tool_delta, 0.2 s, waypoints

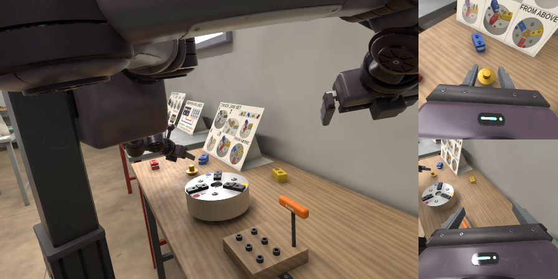R 262 100 459, 21 55 81, 98 -12 -17, 110. L -134 362 1099, 49 57 66, 81 0 -59, 46. Base. Camera 1232, -3 26 97, 99 10 0

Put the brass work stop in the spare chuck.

R500500500500500500500 L500500501501500500500 B500500500
